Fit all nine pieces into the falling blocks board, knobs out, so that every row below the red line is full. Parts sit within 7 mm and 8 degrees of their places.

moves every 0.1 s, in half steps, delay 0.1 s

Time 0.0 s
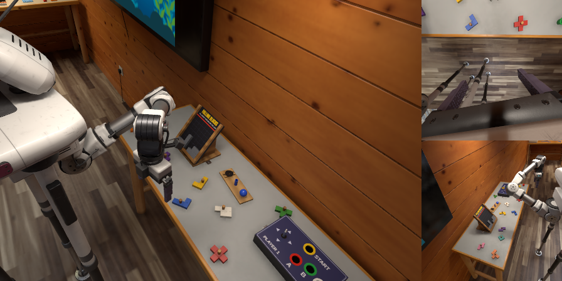C541 R472672379499600500575500434110e465649462

hold
B500498500
B499493500
B497486500
B495478500
B494471500
B493466500
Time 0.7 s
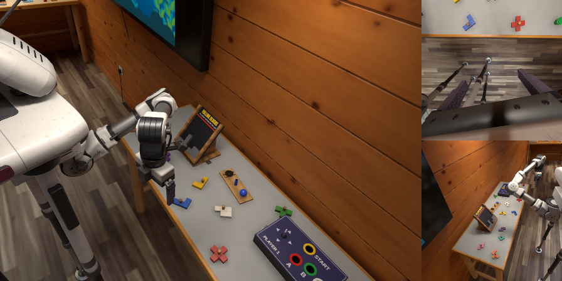C541 R475672375499600500575500434110e467649458

B492462500
B492459500
B491457500
B491457500
B491458500
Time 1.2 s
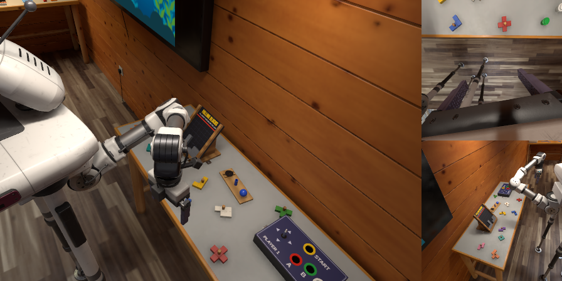C541 R487672359499600500575500434110e479649442

B492460500
B493464500
B494469500
B495475500
B496481500
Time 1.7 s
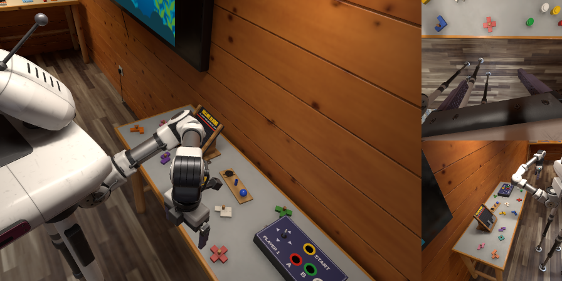C541 R499672343499600500575501434110e491649426

B498488500
hold
hold
hold
hold
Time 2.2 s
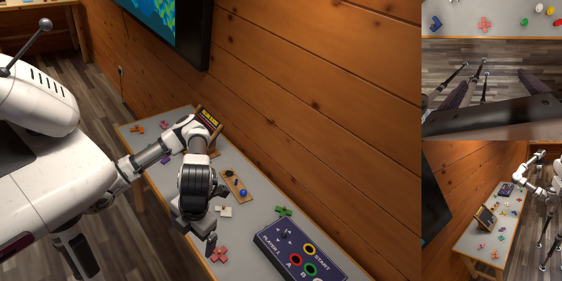C541 R502672339499600500575500434110e495649422

hold
R500508513500496500460
R501516530500492500460
R505532557500486500460e464508561
R504544579500480500500e443504583
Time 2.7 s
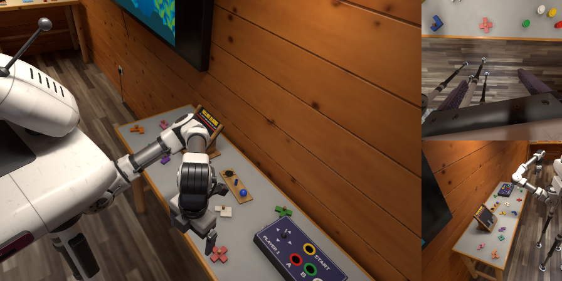C541 R502674342499600500577500436110e494650425

R505552596500476500460e435518595
R504554602500474500460e435532592
R507558602500472500460e417520589
R505558603501472502462e411516581
R505556603503474500500e413524574
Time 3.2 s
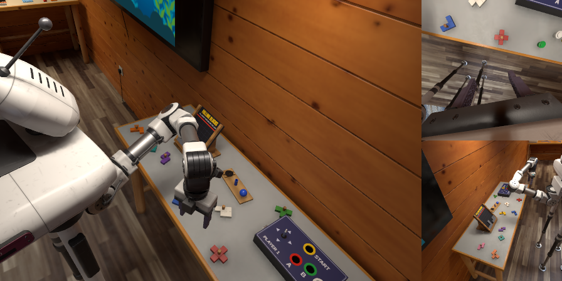C541 R504686364500600499588500453070e478654447

R505556603500474500500e404516566
R505556603500472500500e402514557
R505556603500472500500e410528551
R505556600502474499500e422542544
R507556602502474499500
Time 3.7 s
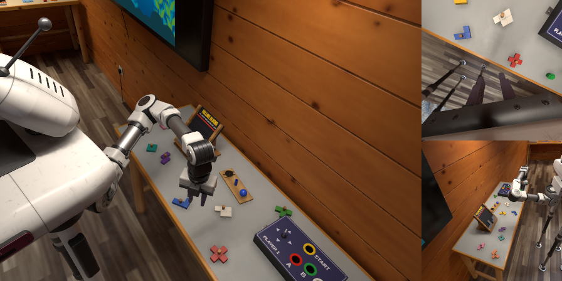C541 R505701390499600499597500476032e454660463

R505554603502474499500
R505556603500472500500
R505556603501472502500
R505556603501472502500
R505556603502474499500
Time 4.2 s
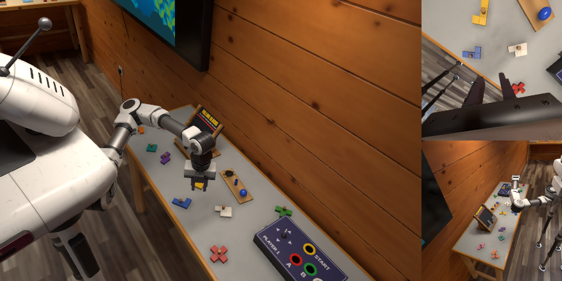C541 R506715416500600499600500499032e436671471

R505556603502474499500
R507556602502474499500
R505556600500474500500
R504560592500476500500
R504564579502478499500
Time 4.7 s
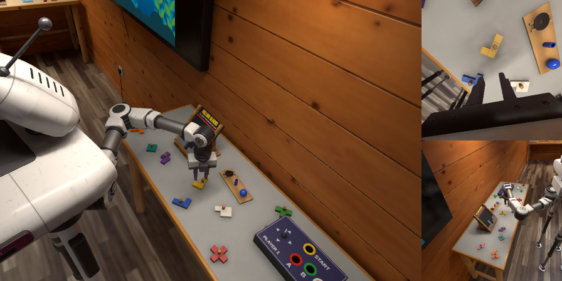C541 R508729442500600499598500522032e423679473

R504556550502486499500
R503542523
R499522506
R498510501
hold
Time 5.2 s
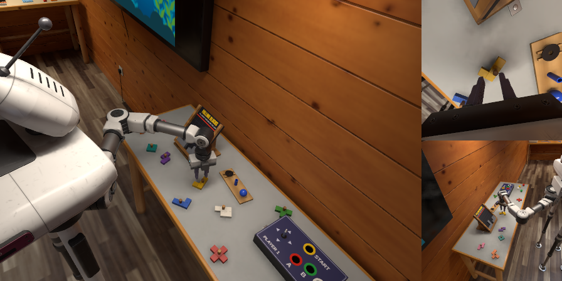C541 R508742453500600500595500532032e420685473

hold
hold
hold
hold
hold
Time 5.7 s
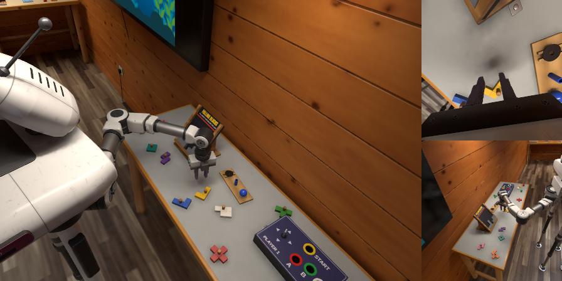C541 R508742453500600500595500531032e420685473

R500500497
R506500488
R512500473
R521498453500498500500
R527498438
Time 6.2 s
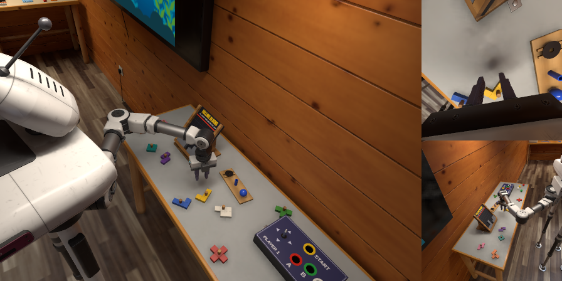C541 R509742451500600500595500531032e421685473

R527498443
R519500459
R509500480
hold
hold
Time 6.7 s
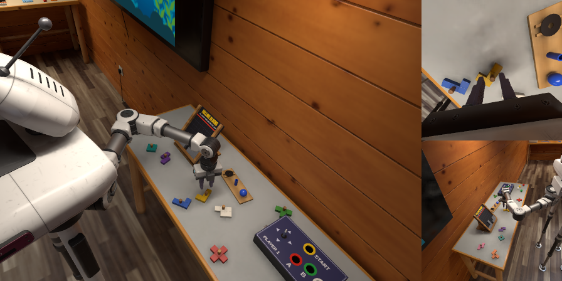C541 R514741439500600500595500532032e430685473

hold
R500502500
hold
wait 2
R501506489
R504514479500502500500
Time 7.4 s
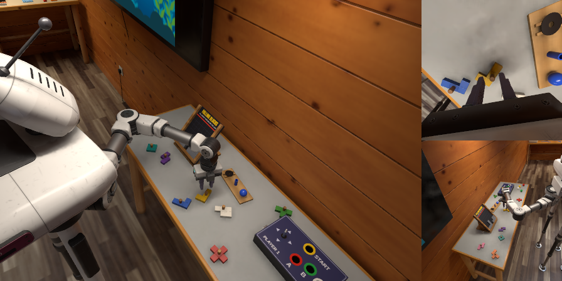C541 R514742439500600500595500532032e430685473

R505528481
R504538489
R502540496e506528498
R499532498
R498518501
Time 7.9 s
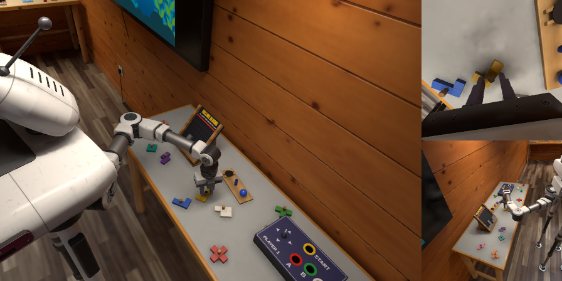C541 R515749436500600500595500531032e432688473

hold
R500500500
R500500500501500502468
hold
hold
hold
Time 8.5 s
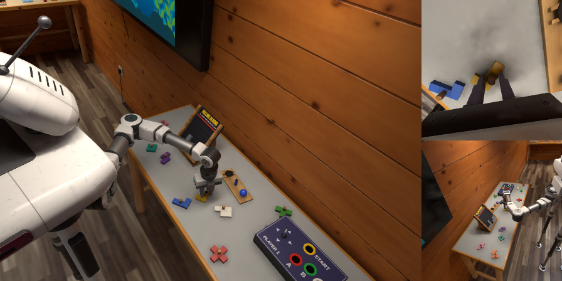C541 R515751436499600500595500531022e433690473

hold
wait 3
R500486500
R500470500
R496442508502504496500
R489424519505506491500
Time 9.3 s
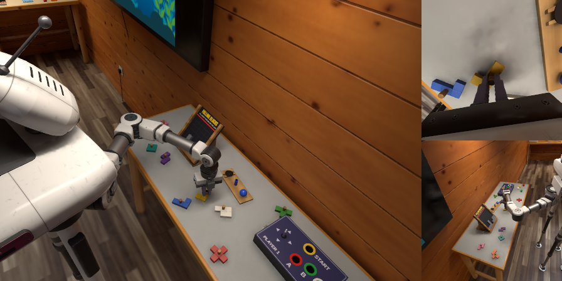C541 R515748436499600500595500531012e432688473

R479424542515512483500
R470438559520518477500
R466454570525522473500
R465466571526522472500
R466470570527520473500e394510485
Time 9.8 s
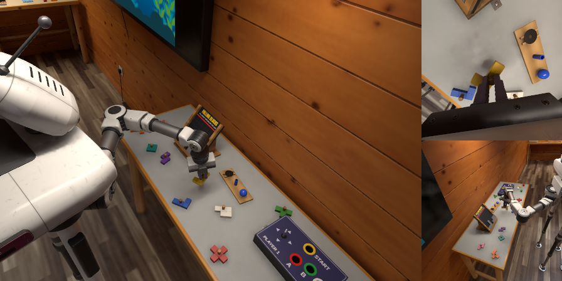C541 R510732447516598512597482519012e416681473

R466470570529520475500
R465470571529520475500
R465468571531520475500
R465468571531518475500
R465468571533518477500
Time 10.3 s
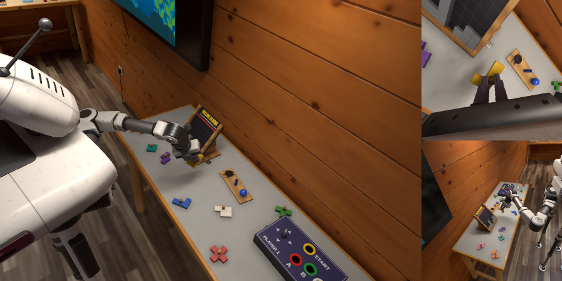C541 R501724465541586530591458494012e389684467

R467470572534518478500
R473476572534516478500
R496500569528512483500
R518524565517506489500
R529532546509502495500
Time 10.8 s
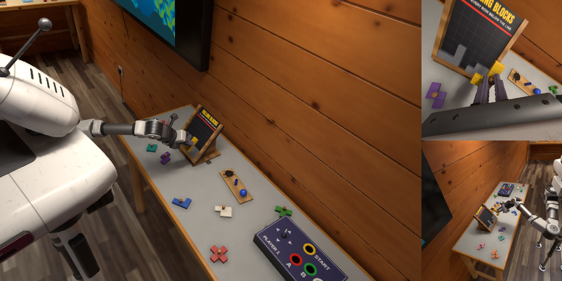C541 R495719483561566544579447469012e369693456

R525524526503500498500
R515512509
R505506503
hold
hold
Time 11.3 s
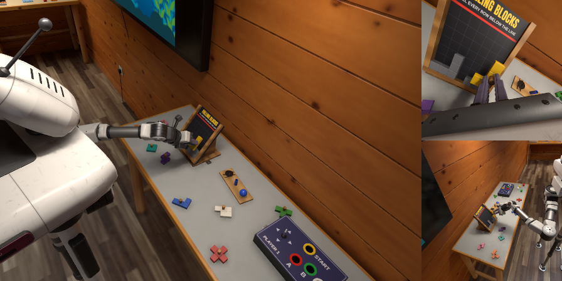C541 R500724489563563545578447466012e373697458

R500500500
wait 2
R508496501497502500500
R518496504
R526506510497500500500
R530516515497500500500
R521516514
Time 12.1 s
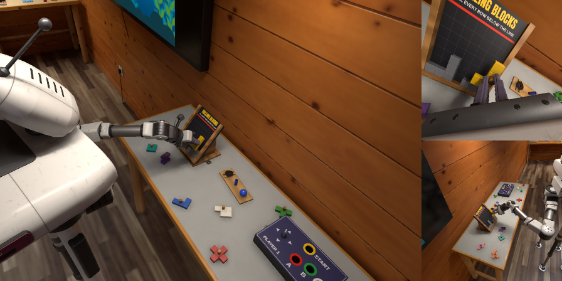C541 R503724490563564544577446466012e376697459

R511510507
R505506503
R505506503
R508510504
R508512504
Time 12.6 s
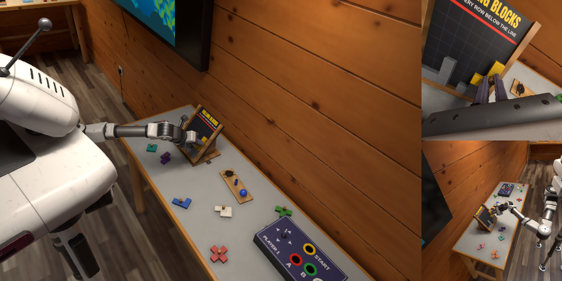C541 R506727492564564543577446467012e379698461

R510510503e510516503
R507506502e507510502
Re503508500
R502502499
hold
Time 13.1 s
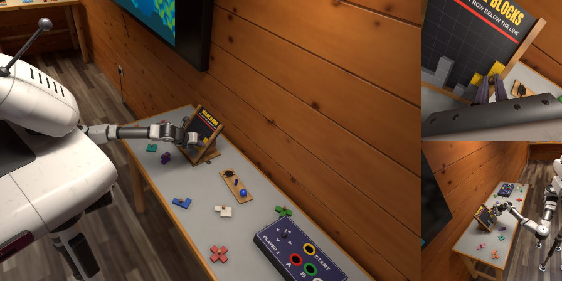C541 R508729493563564543577446467012e381701462

hold
hold
R502500499500500500510
R502500499500500500508
hold
hold
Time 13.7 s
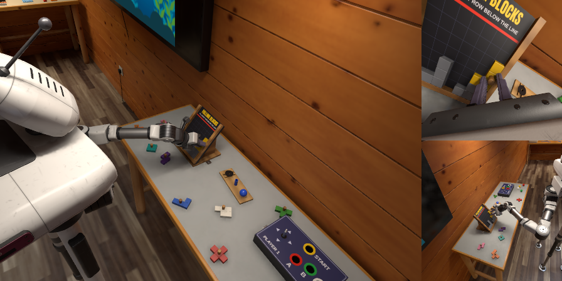C541 R508729493563564544577446467022e381701462

hold
hold
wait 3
R491490495
R476480489
R450464479497500502500
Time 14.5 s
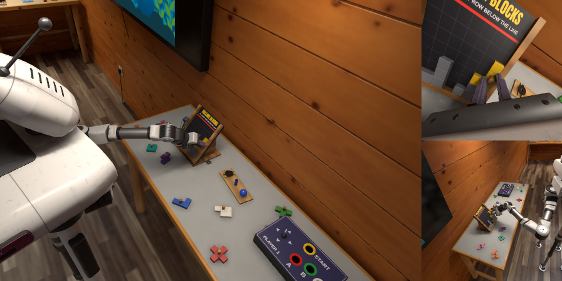C541 R508729492563564543577446467020e380701462

R429460477493498508512
R413476493485498517500
R406504513477496526500
R404520527472494530500
R405526532472494532500
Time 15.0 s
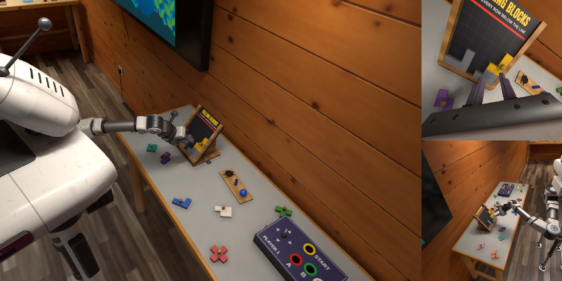C541 R490723490556574538583451473032e368690455

R406528533472494532500
R408528532474494531500e491476492
R408526532474492531500
R408524532475492533500
R408524532475492533500
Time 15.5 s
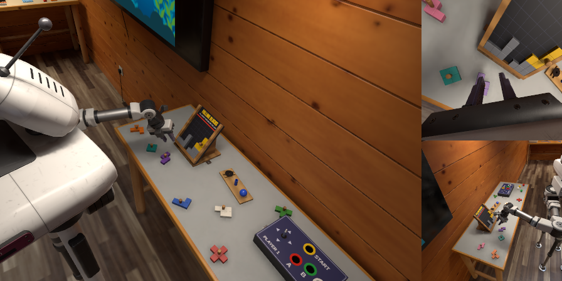C541 R466729498532592521595470487032e364682452

R410524531476492531500
R413532528476492531500
R421538526480494529500
R448540518488496520500
R475536510495498509500
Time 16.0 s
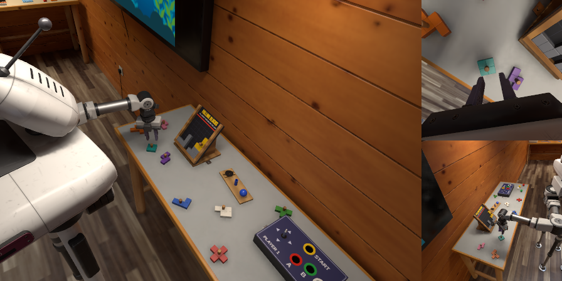C541 R444737506505600502600495496032e367676453

R491524502
hold
R500502500
hold
hold
R510508500500498503500
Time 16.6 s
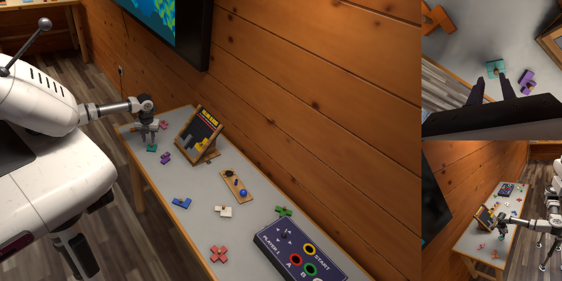C541 R441742507501600500600499497032e367678454

R518516501
R518530501
R511538501
R504538502
R501530502
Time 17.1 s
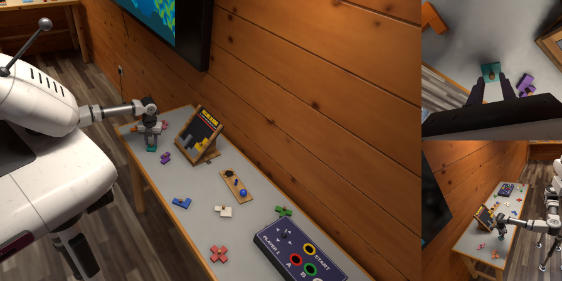C541 R444747507499600500600501498032e370680456

R500516500
hold
hold
R500500500500498500468
hold
hold
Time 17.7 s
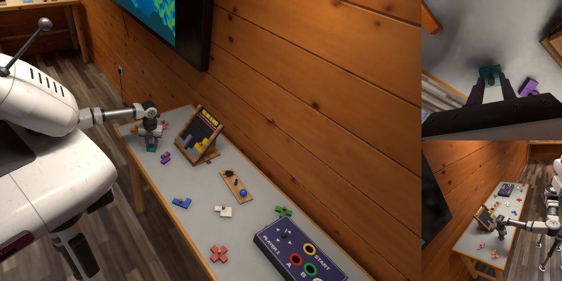C541 R444751507500600500600500499032e370682456

hold
hold
hold
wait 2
R500486500
R503468500502500499500
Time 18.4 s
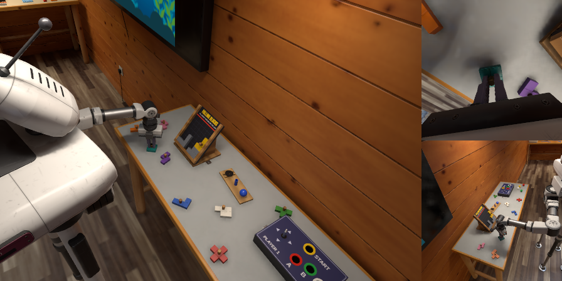C541 R444751507499600500600500499012e370682456

R511440501505494491500
R523424500509486483500
R534430501515476473500
R544450504516472469500
R547468504517470464500
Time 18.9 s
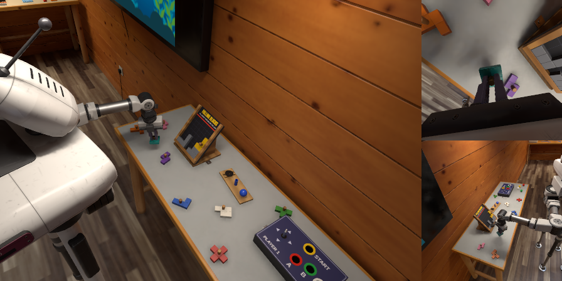C541 R449736507512599508599487510012e367677454

R547474504516470462500
R547478504515470460500
R547480504512472460500e476548483
R547480504511474459500
R547480504509474457500
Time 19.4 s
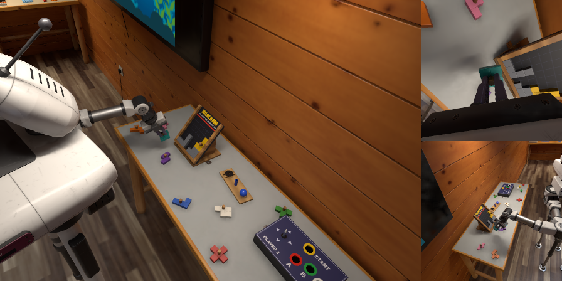C541 R461730508539588526583454530012e360685449

R551482506509474457500
R553490509506476457500
R561506518506482462500
R564522526505486471500
R553530525502492483500
